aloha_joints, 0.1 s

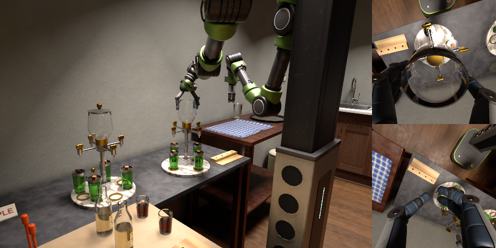R joints 19 9 125 -23 -99 -155, 475 -399 405, 0 0 -100, -58 82 0, 15, tips 0 -16 145, 12 16 147, -12 15 147. L joints -42 56 39 -38 -108 -75, 609 -166 368, -1 0 -100, 33 94 0, 96, tips 0 59 145, 12 -54 147, -12 -54 147. Torso joints 841. Base. Camera -383 845 608, 68 -69 -23, -71 -71 2
[-0.730, 0.974, 0.677, -0.667, -1.885, -1.315, 0.76, 0.000, 0.059, 0.145, 0.012, -0.054, 0.147, -0.012, -0.054, 0.147, 0.325, 0.162, 2.181, -0.394, -1.734, -2.701, 0.12, 0.000, -0.016, 0.145, 0.012, 0.016, 0.147, -0.012, 0.015, 0.147, 0.841, 0.000, 0.000, 0.000]

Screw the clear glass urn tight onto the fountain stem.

[-0.737, 0.800, 1.012, -0.689, -1.661, -1.847, 0.62, 0.000, 0.043, 0.146, 0.012, -0.044, 0.147, -0.012, -0.044, 0.147, 0.324, 0.162, 2.181, -0.394, -1.734, -2.701, 0.11, 0.000, -0.016, 0.145, 0.012, 0.015, 0.147, -0.012, 0.016, 0.147, 0.841, 0.000, 0.000, 0.000]
